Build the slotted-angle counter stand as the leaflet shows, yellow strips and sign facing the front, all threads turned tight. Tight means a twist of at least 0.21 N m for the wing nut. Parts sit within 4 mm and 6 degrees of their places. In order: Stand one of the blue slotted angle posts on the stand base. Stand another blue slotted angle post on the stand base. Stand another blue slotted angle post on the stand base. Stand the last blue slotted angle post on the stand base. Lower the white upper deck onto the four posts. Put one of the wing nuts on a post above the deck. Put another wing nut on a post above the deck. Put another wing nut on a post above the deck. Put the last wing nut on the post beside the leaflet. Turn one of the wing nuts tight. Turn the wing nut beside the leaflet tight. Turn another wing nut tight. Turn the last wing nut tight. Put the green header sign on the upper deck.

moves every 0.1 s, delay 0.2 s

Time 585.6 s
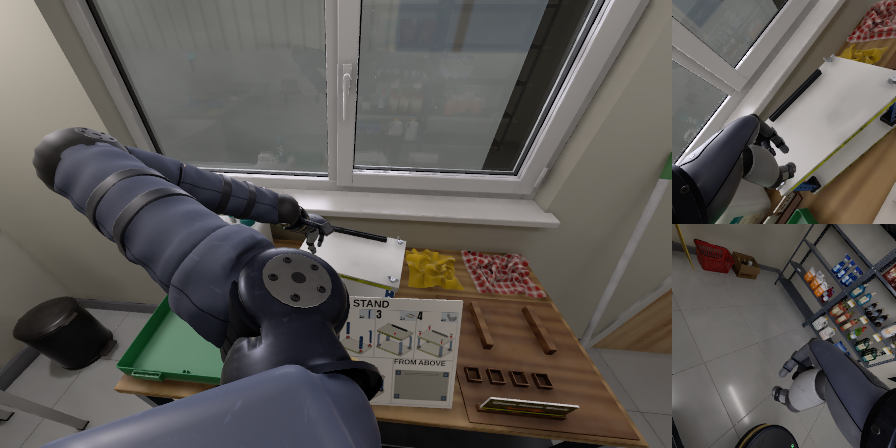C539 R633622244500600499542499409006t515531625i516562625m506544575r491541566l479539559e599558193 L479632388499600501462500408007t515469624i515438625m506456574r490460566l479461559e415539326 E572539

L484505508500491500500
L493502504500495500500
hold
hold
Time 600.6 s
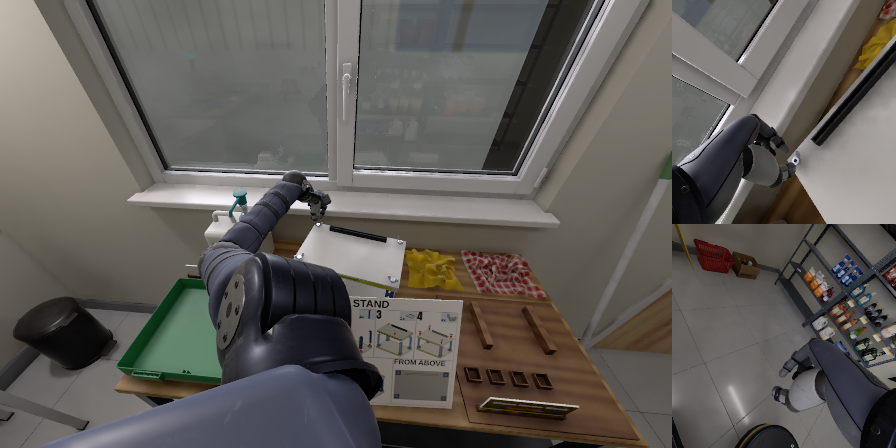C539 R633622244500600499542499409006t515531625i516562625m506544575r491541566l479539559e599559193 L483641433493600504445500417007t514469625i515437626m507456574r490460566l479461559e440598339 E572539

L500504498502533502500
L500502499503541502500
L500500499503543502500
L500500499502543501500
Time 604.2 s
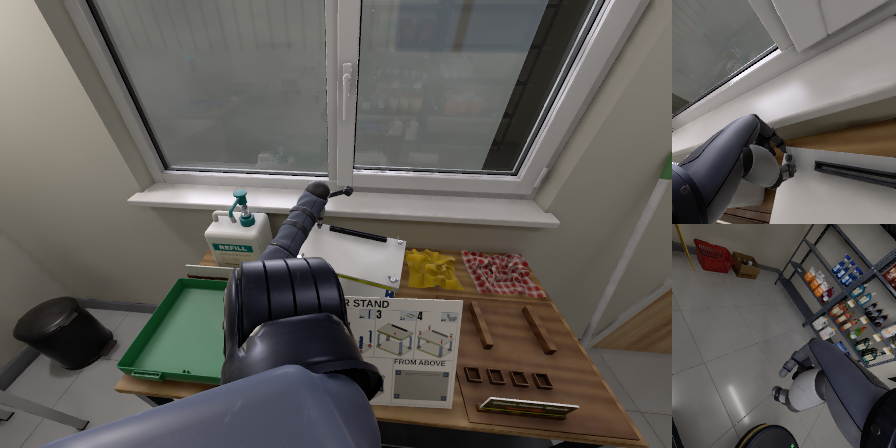C539 R633622244500600499542499409006t515531625i516562625m506544575r491541566l479539559e599559193 L483644433500600500507500400007t516469624i515438625m507456574r490460566l479461559e451611336 E572539

L502500500503551504500t500492498i501507498m500500498r500500498l500500499
L501499499503549503500t501488496i502511497m500500497r500500497l501500497
L500499499503549503500t501487496i502512496
L500500499503550501500t500490497m500500497r500500497
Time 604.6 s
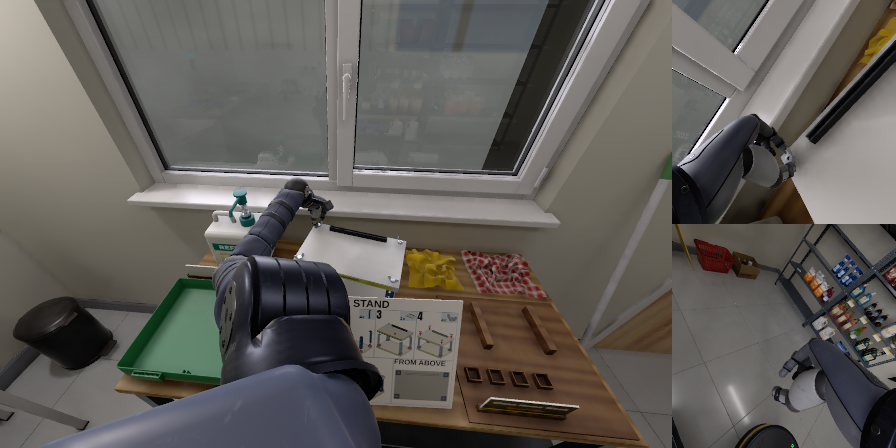C539 R633622244500600499542499409006t515531625i516562625m506544575r491541566l479539559e599559193 L483644432493600505442500419005t515468624i516439624m507456574r490460565l479461559e445604337 E572539

L500500499502551500500t500493498i501507498m500500497r500500497l501500498
L500499499501528500500t499498500i500503500m500500497l500500498
L501498500500487500500t500499500i500501500m500500497r500500497l500500498e498513490
L501497500498458499500t499501501i500498501m500500497l500500498e497536473
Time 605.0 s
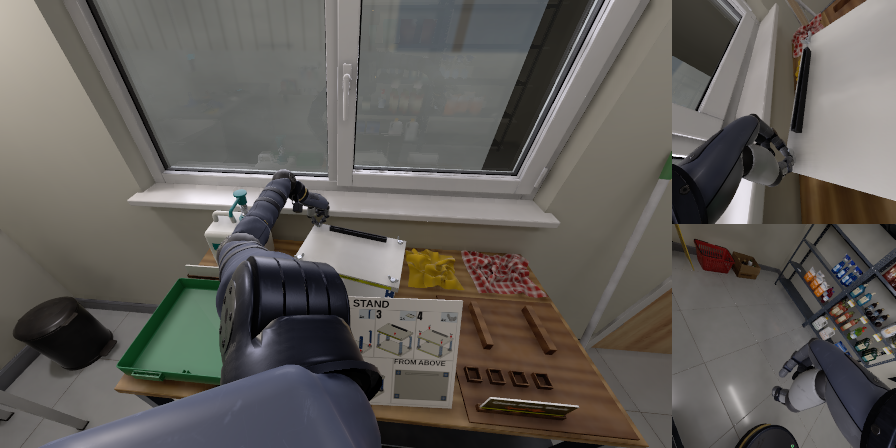C539 R633622244500600499542499409006t515531625i516562625m506544575r491541566l479539559e599559193 L483644433497599513402500479000t516460622i517445623m507456570r490460562l479461556e449595347 E572539

L500494500498448498500t499503501i499496501r500499498l500499498e502536472
L500492501497446497500t499505501i499496501m500500499r500498500l500499500e504527479
L500491502497444496500t499507502i499493502m499499505r500499505l500500504e508520485
L499493503498443495500l500501505
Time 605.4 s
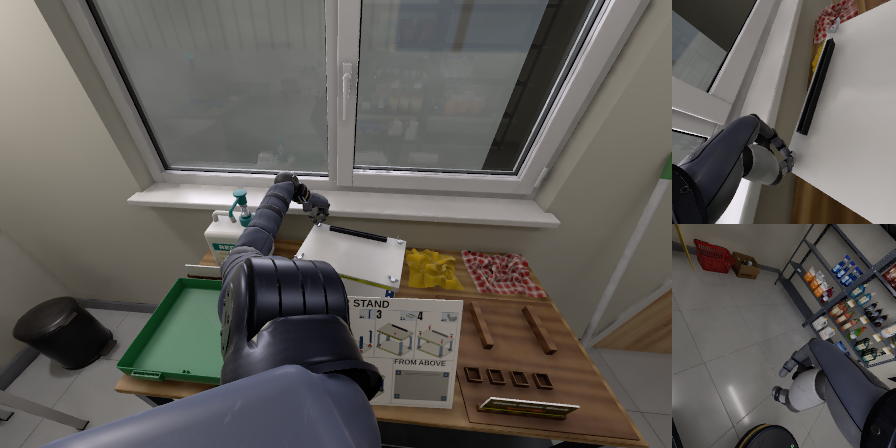C539 R633622244500600499542499409006t515531625i516562625m506544575r491541566l479539559e599559193 L483643432494599509419500441000t516462623i516444624m507456566r490460559l479460553e449605340 E572539

L499495502499442493500t500504501m499500505
L498498500500441492500m500500502r500500502
L498498499502441493500m500500502r500500502l500500502
L499498499504441494500m500500502
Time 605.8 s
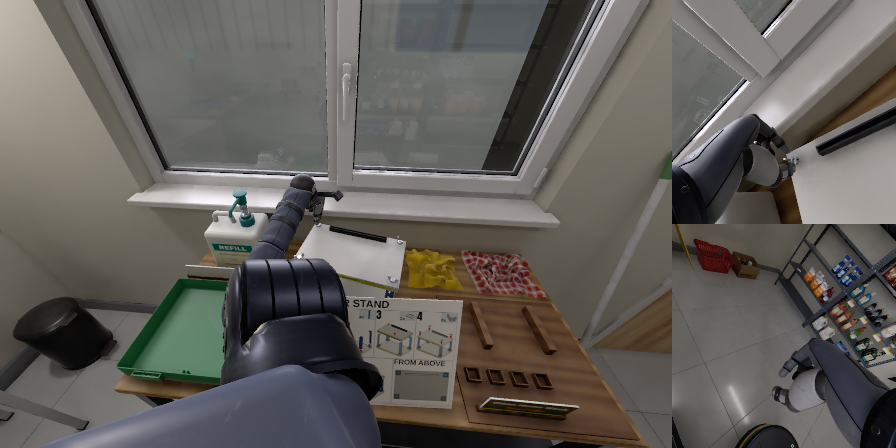C539 R633622244500600499542499409006t515531625i516562625m506544575r491541566l479539559e599559193 L483641432499600500489500401007t515468625i516438626m506455571r490459564l478461558e455613335 E572539

L500499499504440496500
L501499499504440497500r500501501
L501499499504440499500m500501501e545484524
L501499499503442500500
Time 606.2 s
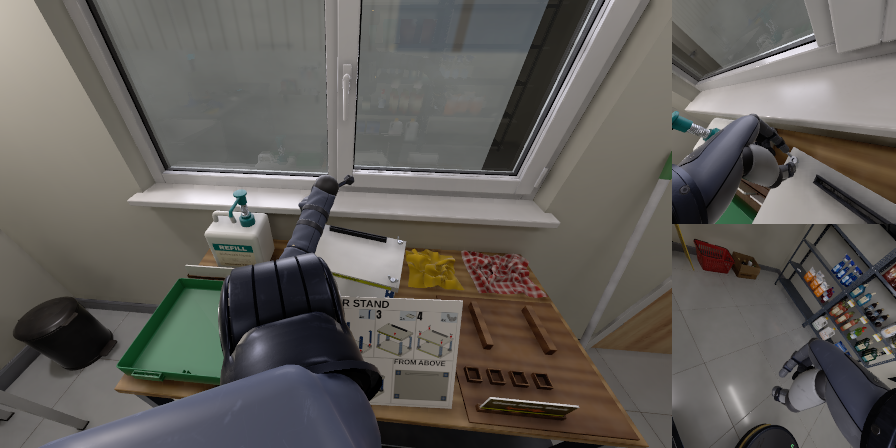C539 R633622244500600499542499409006t515531625i516562625m506544575r491541566l479539559e599559193 L482641432507600506568500427007t515469625i516437626m506456573r490459565l478461559e471617338 E572539

L500500500501450501500
L501503500500460501500
L501505500499465501500
L500505500500484501500
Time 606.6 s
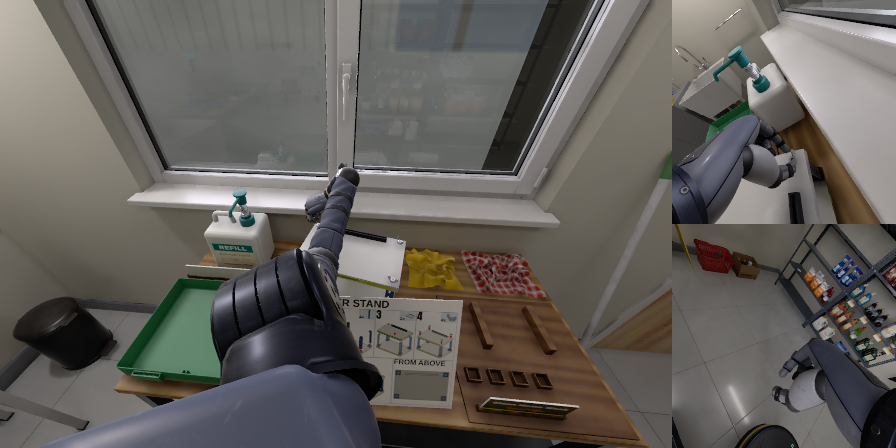C539 R632622244500600499542499409006t515531625i516562625m506544575r491541566l479539559e599559193 L483641432500599513600500500007t515469625i516437626m506457574r490460566l478461559e490607348 E572539

L499505499500513500500
L498506498500532500500
L497504499500542500500
L498502500499551500500e459534469
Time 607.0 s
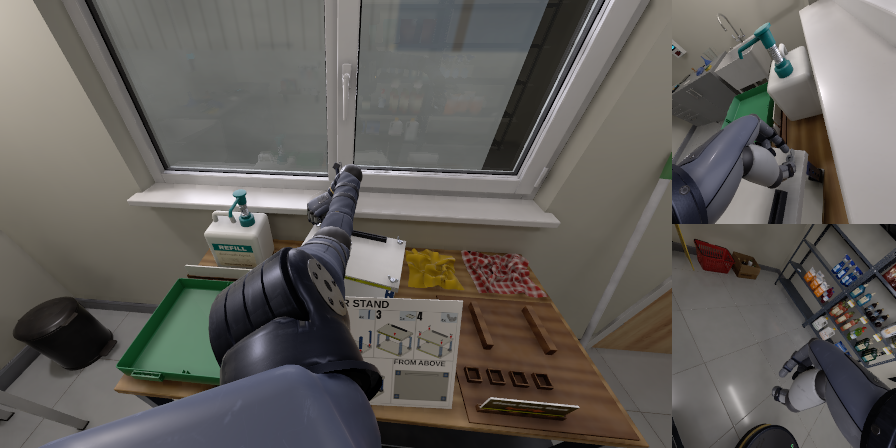C539 R632622244500600499542499409006t515531625i516562625m506544575r491541566l479539559e599559193 L483644432498599513599500513007t515469625i516437626m506457574r490460566l478461559e491606349 E572539

L499501501498556501500
L499500502497558502500
L500500502496559504500e453506483
L501500502496559505500i500501499
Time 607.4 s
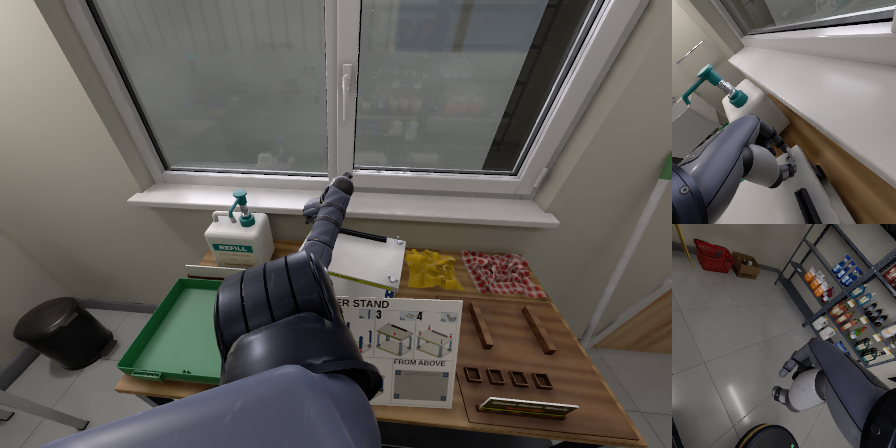C539 R633622244500600499542499409006t515531625i516562625m506544575r491541566l479539559e599559193 L483645433506599509581501442007t516469625i515437626m506457574r490460566l478461559e474617338 E572539

L501500501497559506500t499499499
L502500501499558507500
L502500500501557507500i500501500
L502500499502555506500t498499500
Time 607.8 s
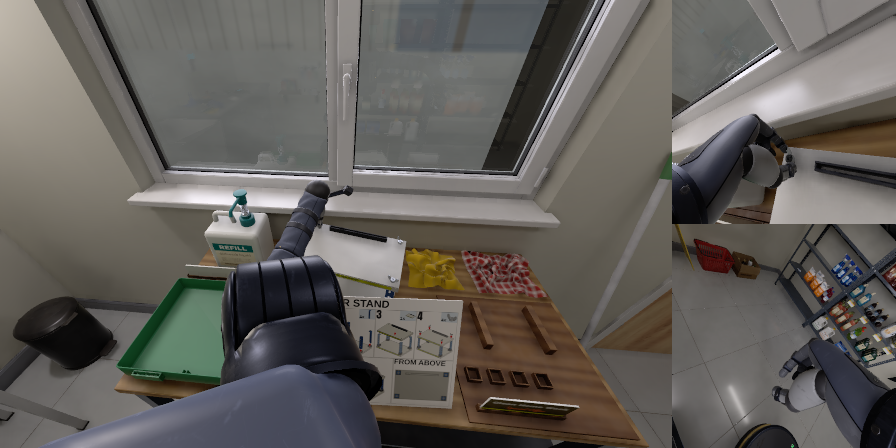C539 R633622244500600499542499409006t515531625i516562625m506544575r491541566l479539559e599558193 L483644433501600500518500402007t516469625i515437625m506457574r490460566l478461559e459616335 E572539

L501500499503554505500
L501500499503552503500i500502500
L500500499503551502500
L500500499502551501500t499498500
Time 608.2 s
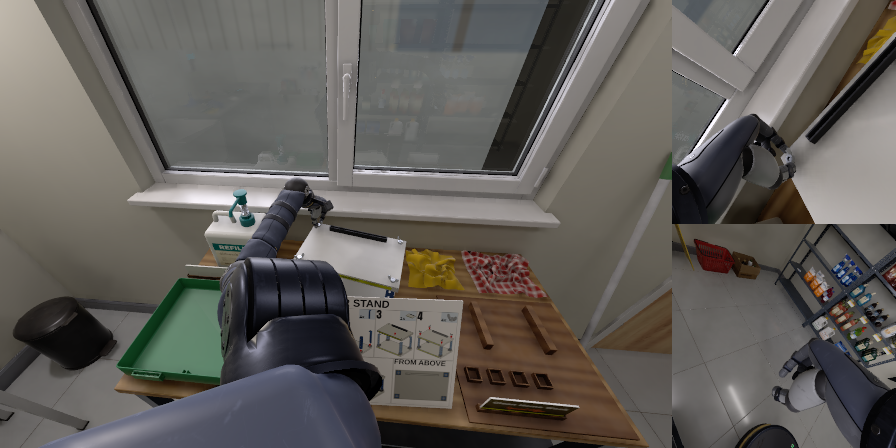C539 R633622244500600499542499409006t515531625i516562625m506544575r491541566l479539559e599559193 L483644432492600506440500420007t515469624i515437625m506457574r490460566l478461559e448607337 E572539

L500500500502551500500
L500500500501536500500
L500499500501516500500
Li500499500
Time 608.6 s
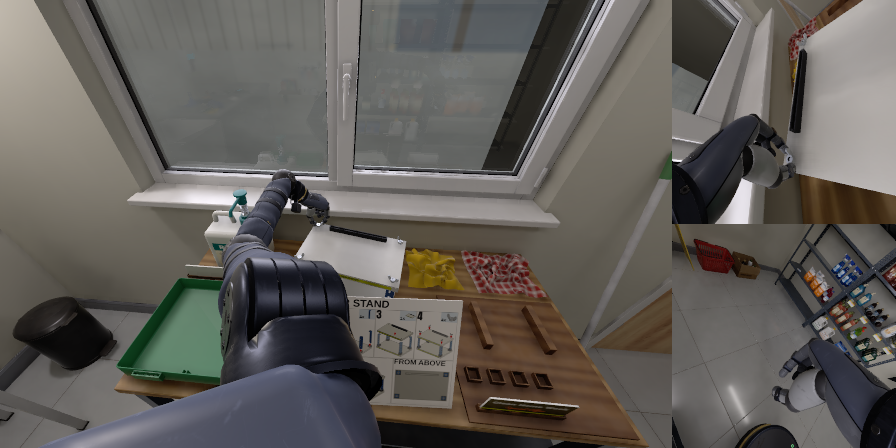C539 R633622244500600499542499409006t515531625i516562625m506544575r491541566l479539559e599559193 L483645432498599514402500483007t515470625i515438626m506457574r490460566l478461559e451596348 E572539

Lt498497499
L500500500499499500500
L501499501499484500500
L502498501498463500500e494534473
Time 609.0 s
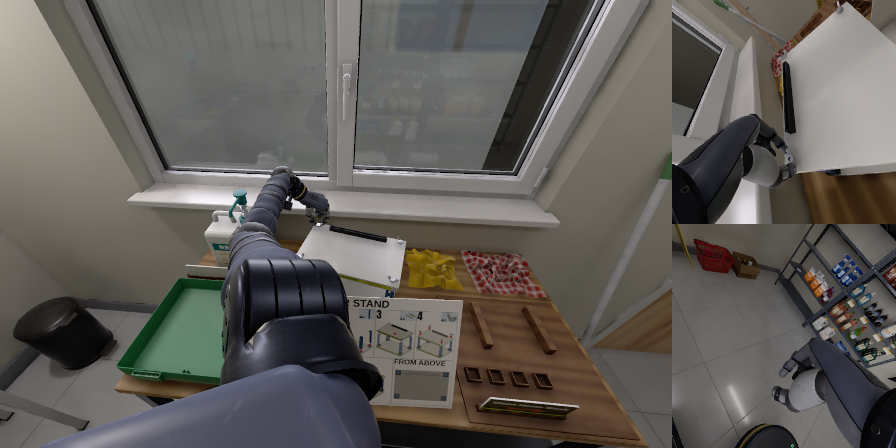C539 R633622244500600499542499409006t515531625i516562625m506544575r491541566l479539559e599559193 L483644432500599515400500497007t515469625i515438625m506457574r490460566l478461559e453593351 E572539

L501495500498450499500e502544468
L500493501497445498500e506536472
L499492501497444497500t501501500e507526479
L499492501497444495500e513521486
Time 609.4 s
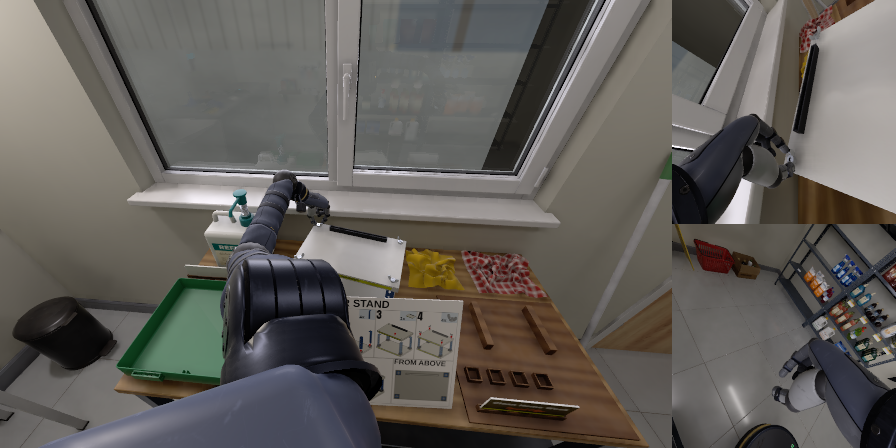C539 R633622244500600499542499409006t515531625i516562625m506544575r491541566l479539559e599559193 L483643432494599509417500445005t514467624i515438625m506457574r490460566l478461559e452608339 E572539

L499494501498444494500e521519491
L499497501499442493500
L499499500500441493500
L499500499501441493500
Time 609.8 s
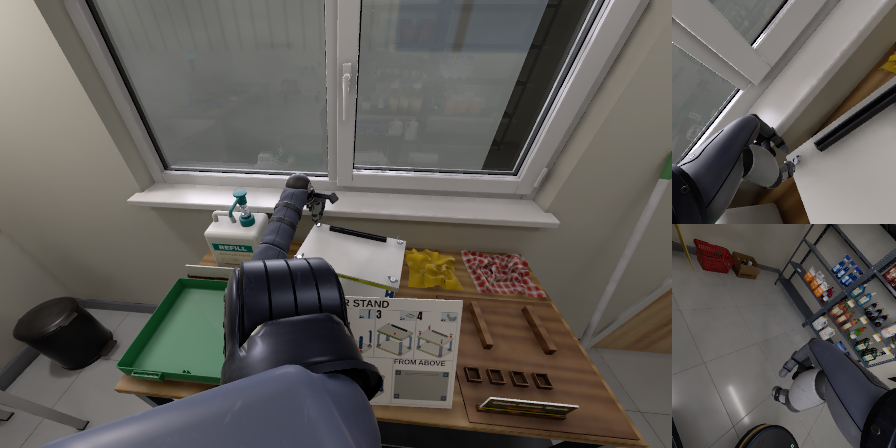C539 R633622244500600499542499409006t515531625i516562625m506544575r491541566l479539559e599559193 L483640433497600502474501403006t514468624i515438625m506457574r490460566l478461559e457614335 E572539

L499501498502441494500
L500501498503441496500
L501500498503441498500e543488519
L501500498503441499500
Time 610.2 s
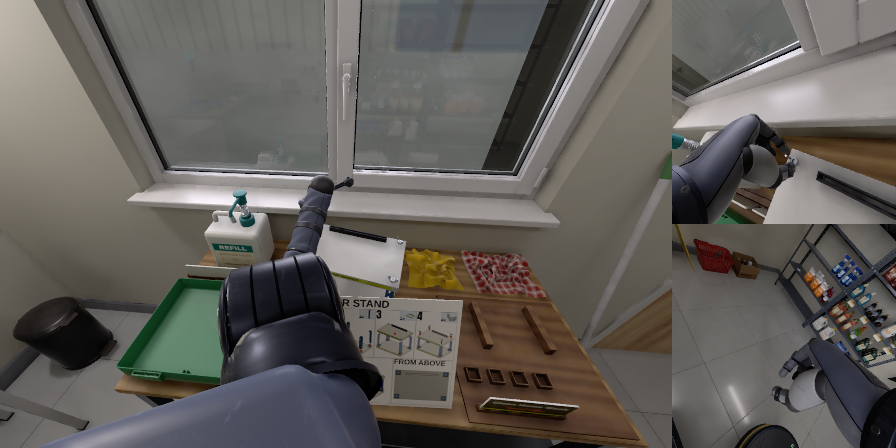C539 R633622244500600499542499409006t515531625i516562625m506544575r491541566l479539559e599559193 L482640433507600505557500418006t514468624i515438625m506457574r490460566l478461559e473619336 E572539

L501501499501444500500
L502503499499453501500
L501504499499462501500
L500506499499469501500
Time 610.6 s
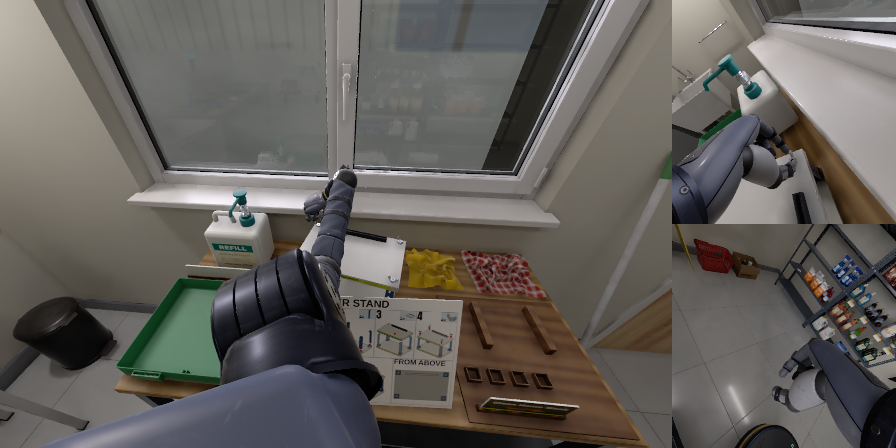C539 R632622244500600499542499409006t515531625i516562625m506544575r491541566l479539559e599558193 L483641432502599514599499489006t514468624i515438625m506457574r490460566l478461559e491611345 E572539

L499506499499492500500
L499505500500520500500
L499505499501536500500
L499503499500545500500
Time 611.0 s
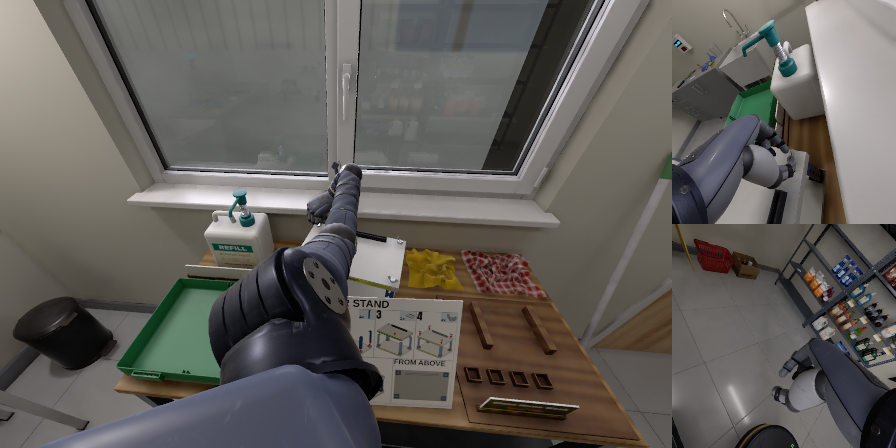C539 R633622244500600499542499409006t515531625i516562625m506544575r491541566l479539559e599558193 L483643432496599512596500527006t514468624i515438625m506457574r490460566l478461559e498599353 E572539

L499502500498553500500e461535469
L499501501497557501500
L499501502497559503500
L500501502497559504500i500501500e454506484
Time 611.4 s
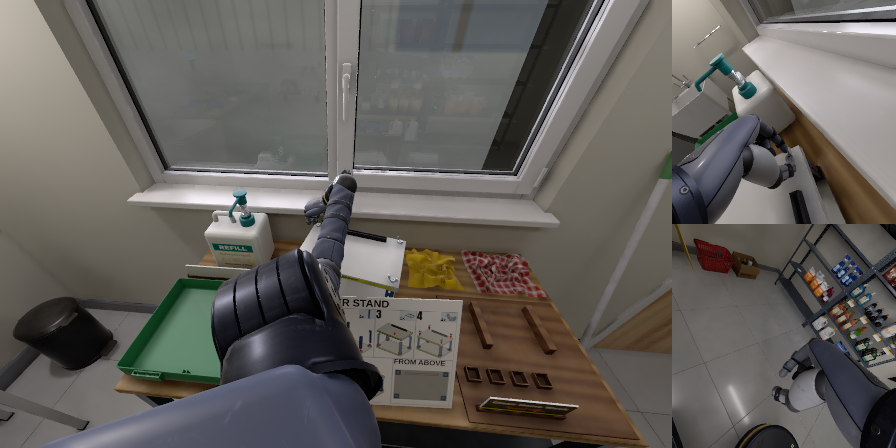C539 R632622244500600499542499409006t515531625i516562625m506544575r491541566l479539559e599559193 L482644433504599511593500464007t516469624i515437626m506457574r490460566l478461559e486615341 E572539

L501500502497559505500t499500500
L502499501498559507500
L502500500499559507500
L502500500501558507500
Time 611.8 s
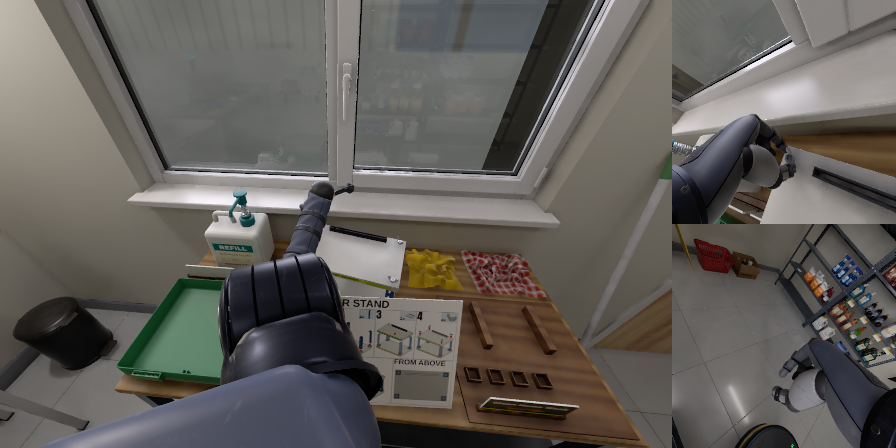C539 R633622244500600499542499409006t515531625i516562625m506544575r491541566l479539559e599559193 L483645433503600502533501406007t515469624i515437626m506457574r490460566l478461559e467619334 E572539

L501500500502556506500t499499500
L501500499503555504500i500502499
L501500499503554503500
L500500499503553502500
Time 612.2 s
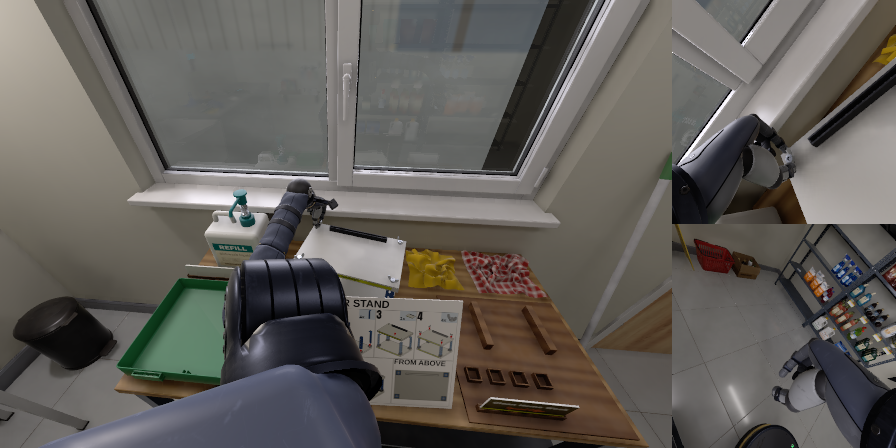C539 R633622244500600499542499409006t515531625i516562625m506544575r491541566l479539559e599559193 L483645433492600505442500419008t515470625i515437626m506457574r490460566l478461559e451609337 E572539

L500500499502553500500t499498500
L500498500501537499500
L500497501500497499500
L501496500499463500500t498497499e490525476
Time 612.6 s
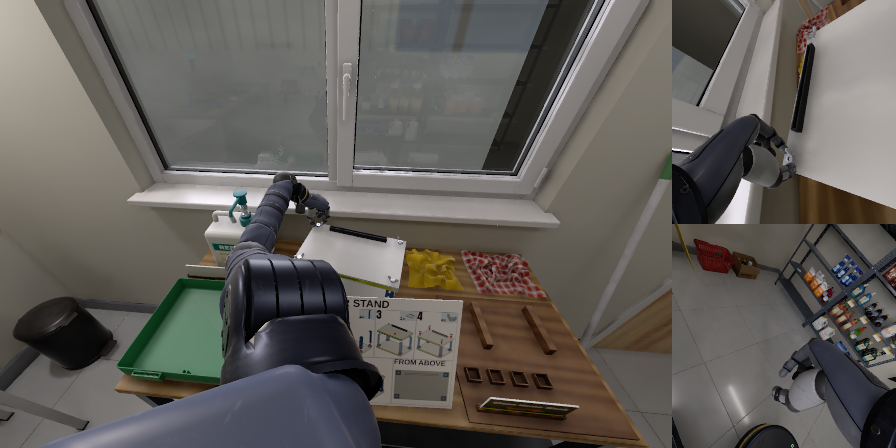C539 R633622244500600499542499409006t515531625i516562625m506544575r491541566l479539559e599559193 L483645432498599513402500481007t515470625i515438625m506457574r490460566l478461559e453597348 E572539

L500494500498449499500i500499501e492529471
L500492501497446497500t500499499e498523478
L500492501497445496500t501501500e505520484
L500493502497445495500e514519490
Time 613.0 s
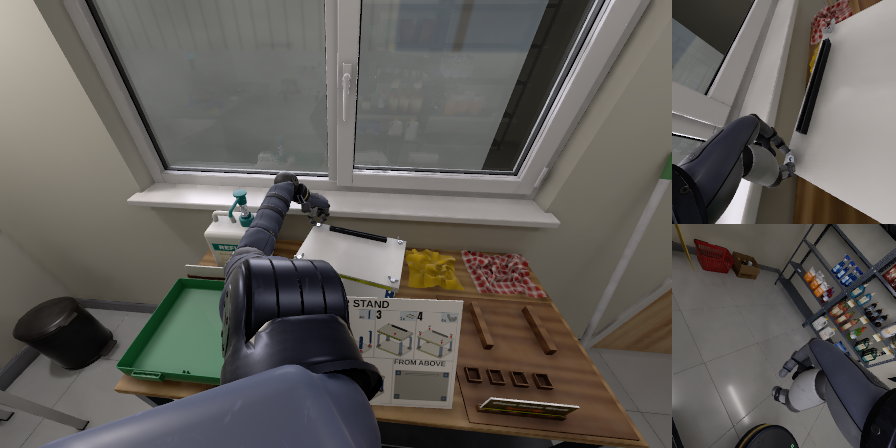C539 R633622244500600499542499409006t515531625i516562625m506544575r491541566l479539559e599559193 L483643432493599509417500444005t514467624i515439625m506457574r490460566l478461559e450605340 E572539

L499495502498443493500
L498498500500442492500
L498500499501441493500
L499500498502441494500
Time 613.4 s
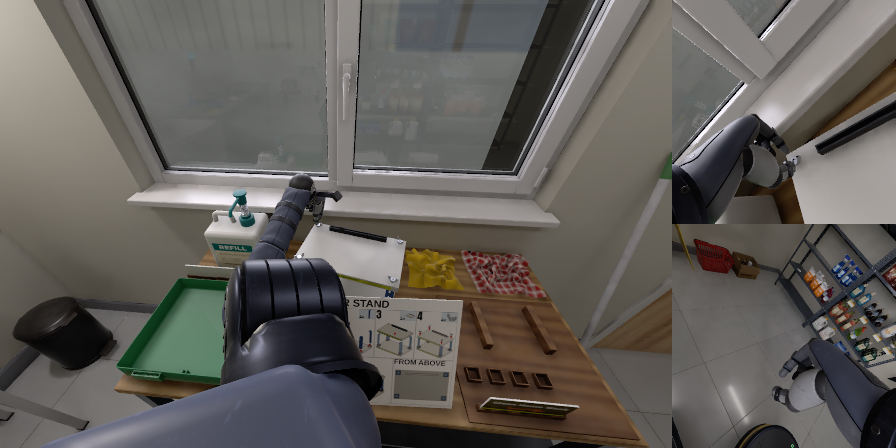C539 R633622244500600499542499409006t515531625i516562625m506544575r491541566l479539559e599558193 L483640433498600501485500401006t515468624i516438626m506457574r490460566l478461559e455613335 E572539

L500500498503441495500
L500501498503441496500
L501501499503441498500e545484523
L502500499502442500500
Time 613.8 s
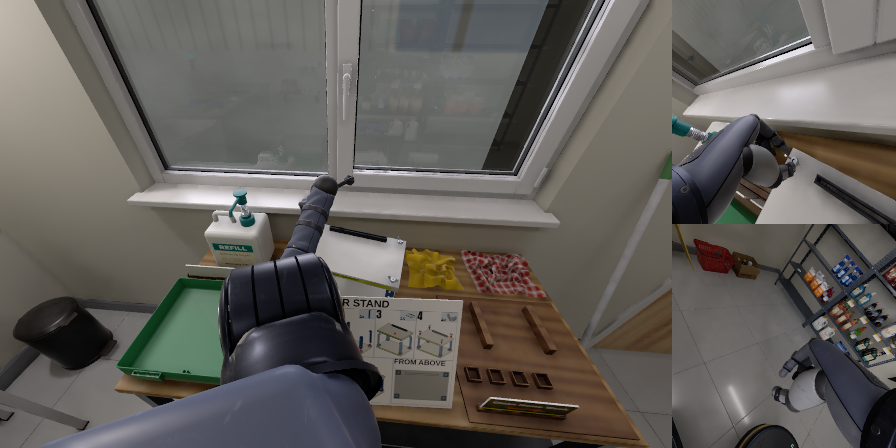C539 R633622244500600499542499409006t515531625i516562625m506544575r491541566l479539559e599558193 L482640433507600507566500424006t515468624i516438626m506457574r490460566l478461559e472618337 E572539

L501501499500449501500
L501504498499458501500
L500506499499464500500
L500506500499479500500
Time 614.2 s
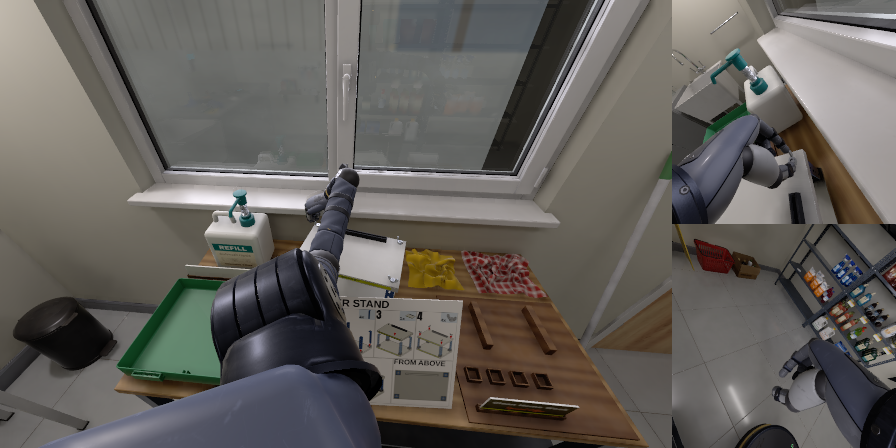C539 R633622244500600499542499409006t515531625i516562625m506544575r491541566l479539559e599559193 L483641432501599514600500497006t515468624i516438626m506457574r490460566l478461559e490608347 E572539

L499505499500507500500
L499506499500529500500
L499505499500541500500
L499502500499549500500i500500499e461537469
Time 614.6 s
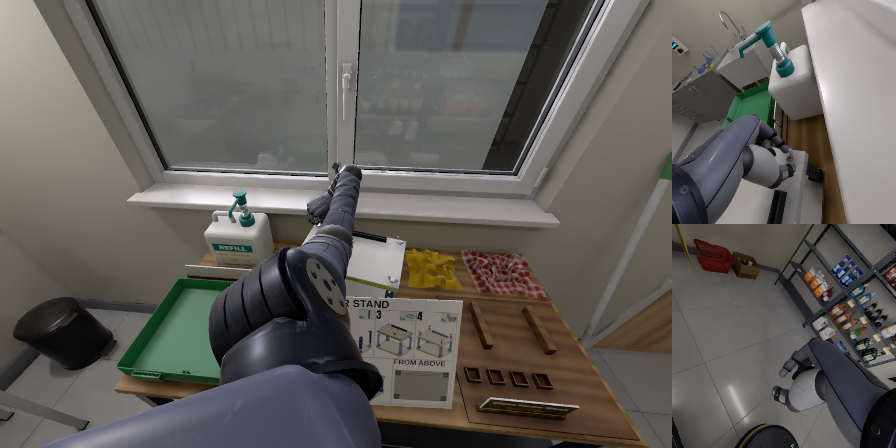C539 R632622244500600499542499409006t515531625i516562625m506544575r491541566l479539559e599559193 L483643432497599513597500523006t515468624i516438626m506457574r490460566l478461559e495601352 E572539

L498502501498556501500
L499501502497559502500t499500500
L500500502496559503500i500501500
L501500501496559505500e454499487
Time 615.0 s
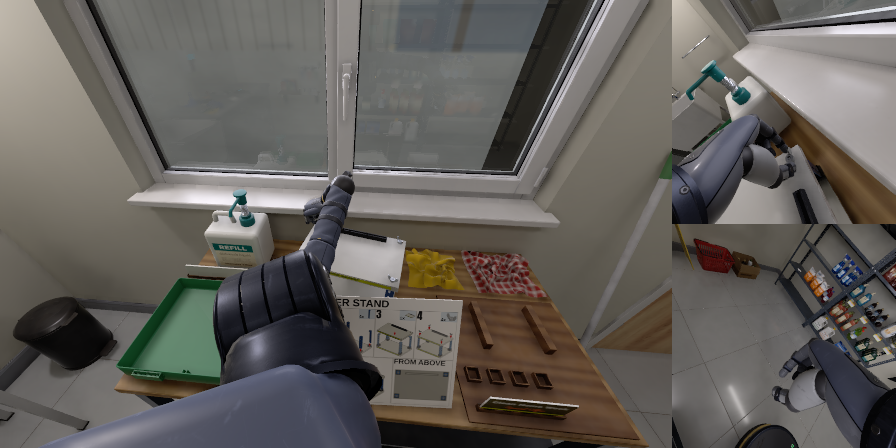C539 R632622244500600499542499409006t515531625i516562625m506544575r491541566l479539559e599558193 L482644433505599510589501455007t516469624i515437625m506457574r490460566l478461559e480616340 E572539

L501500501498559506500
L502500501499558507500
L502500500500558507500
L502500500501557506500t499499500
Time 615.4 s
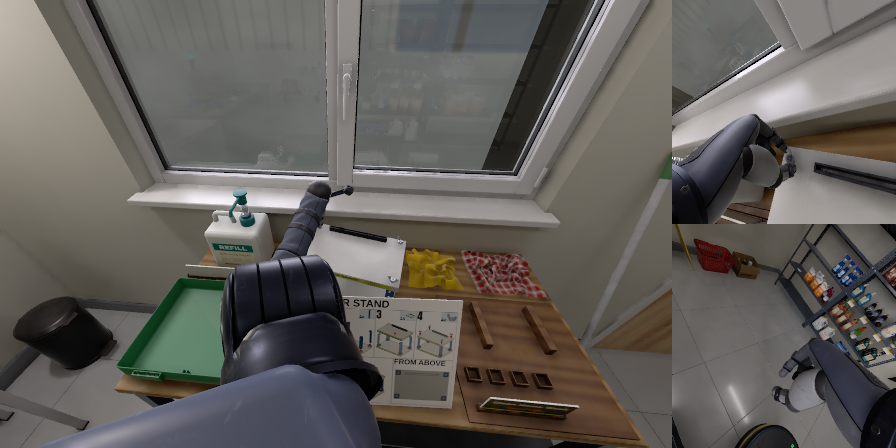C539 R633622244500600499542499409006t515531625i516562625m506544575r491541566l479539559e599558193 L483645433502600501522500403007t516469625i515437625m506457574r490460566l478461559e461617335 E572539

L501500499503556505500
L501500499504555504500
L500500499503554503500t499499500
L500500499502552501500t498499499
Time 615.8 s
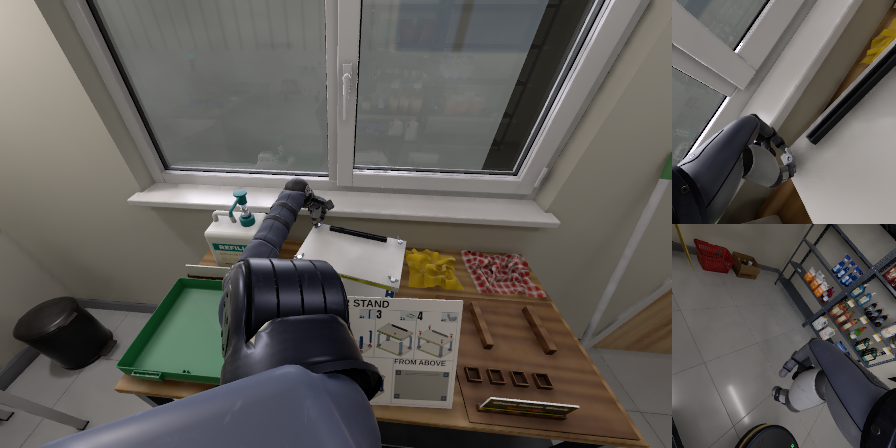C539 R633622244500600499542499409006t515531625i516562625m506544575r491541566l479539559e599558193 L483645433493600505442500419007t515469625i515438625m506457574r490460566l478461559e449608337 E572539

L500500499502550500500
L500499500501521499500t498498499e512490513
L501497500499480499500e501520486
L501495500498454499500
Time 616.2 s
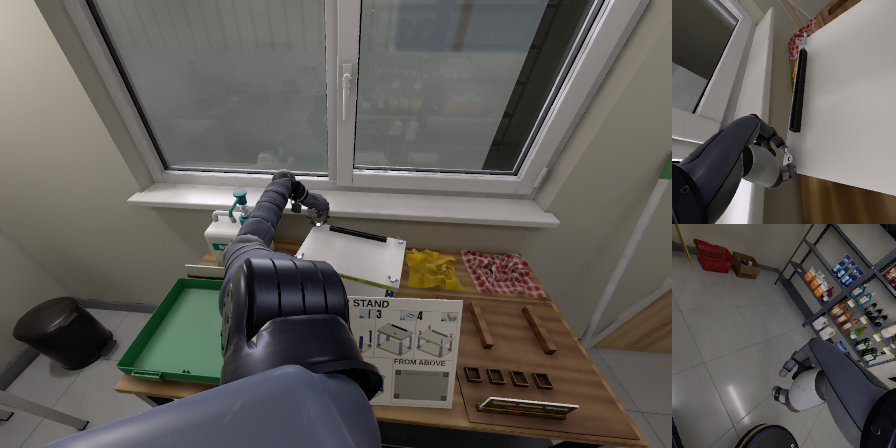C539 R633622244500600499542499409006t515531625i516562625m506544575r491541566l479539559e599558193 L483645432498599514401500486008t515470624i515438625m506457574r490460566l478461559e452597348 E572539

L500492500497447499500e495527474
L500492501497446497500t501500500e502522481
L500493502497445495500e511520486
L500494502497444494500
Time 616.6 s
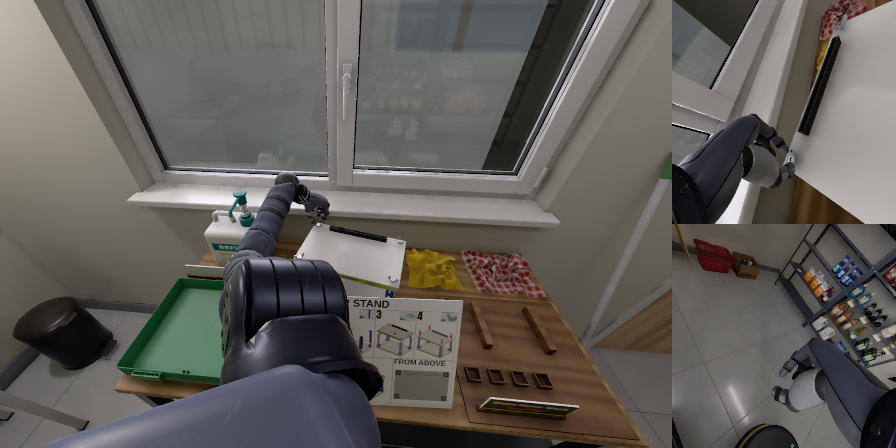C539 R633622244500600499542499409006t515531625i516562625m506544575r491541566l479539559e599559193 L483643433493599508422500437006t514468624i515438625m506457574r490460566l478461559e450606340 E572539

L499496501498442493500
L498499500500441493500
L498500498502441493500
L499500498502441494500
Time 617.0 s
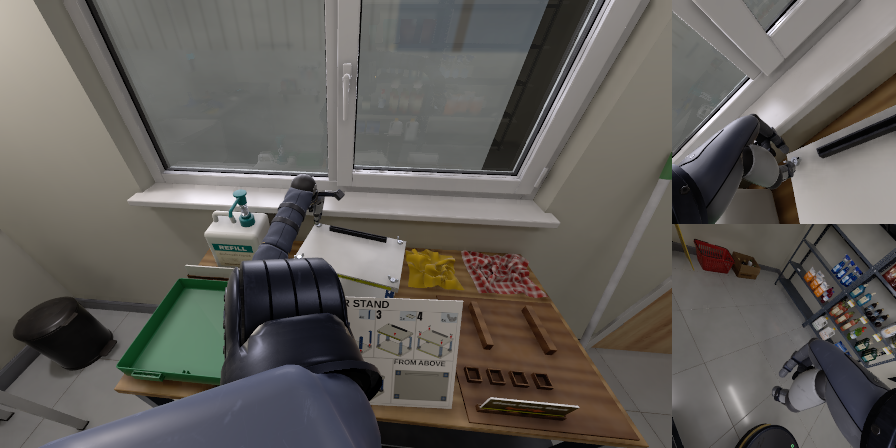C539 R633622244500600499542499409006t515531625i516562625m506544575r491541566l479539559e599559193 L483641433499600500493500400006t515468624i515438625m506457574r490460566l478461559e457614335 E572539

L500501498503441496500
L501501498503441497500
L502501498502441499500e545480525
L502500499501444500500
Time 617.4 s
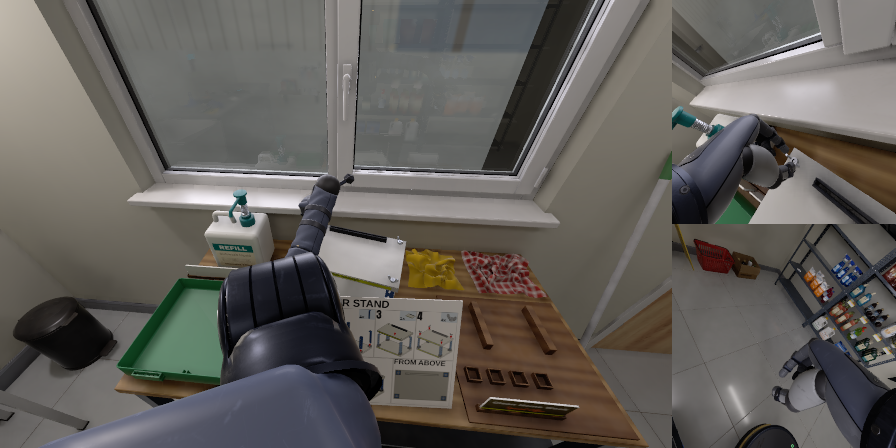C539 R633622244500600499542499409006t515531625i516562625m506544575r491541566l479539559e599559193 L482640433507599508572500431006t515468624i515438625m506457574r490460566l478461559e474618338 E572539

L501502499500453501500
L501505499499461501500
L500506499499466500500
L500504499499477500500
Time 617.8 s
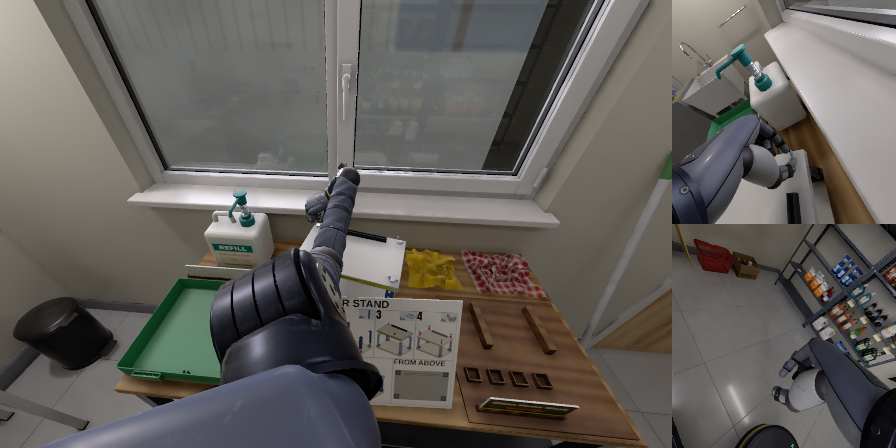C539 R632622244500600499542499409006t515531625i516562625m506544575r491541566l479539559e599559193 L483642432499599514600500510006t515468624i515438625m506457574r490460566l478461559e494603351 E572539

hold
hold
hold
L500502500500516500500
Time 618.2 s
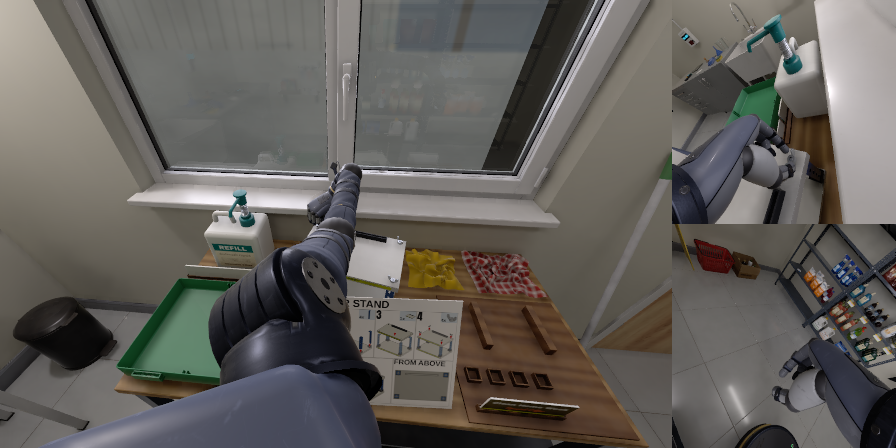C539 R633622244500600499542499409006t515531625i516562625m506544575r491541566l479539559e599559193 L483643432495599512593501536006t515468624i515438625m506457574r490460566l478461559e498595356 E572539

L499505500501531500500
L498506499501538500500
L498503500500545500500
L498502501498554500500e457532470
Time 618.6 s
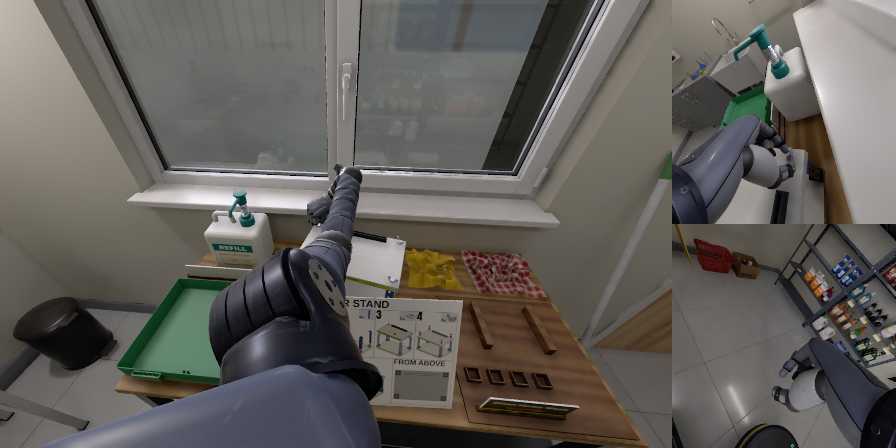C539 R632622244500600499542499409006t515531625i516562625m506544575r491541566l479539559e599559193 L483644432498599513599500515006t515468624i515438625m506457574r490460566l478461559e494604350 E572539

L499501502497558502500
L500500502497559503500
L500500502496559504500
L501500502497559506500e454495491
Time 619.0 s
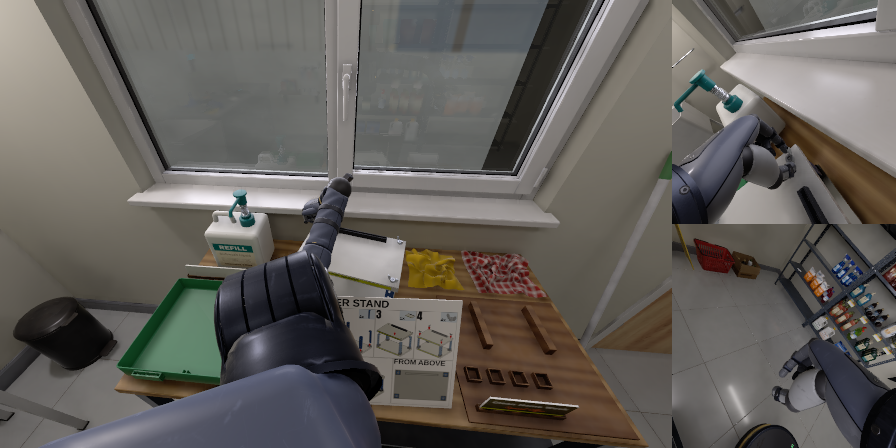C539 R633622244500600499542499409006t515531625i516562625m506544575r491541566l479539559e599559193 L483645433505600508576501435007t515469624i515438625m506457574r490460566l478461559e473618336 E572539

L502500502498558507500t499499500
L502500501499558507500
L502500500501558506500
L502500499502557505500t499499500
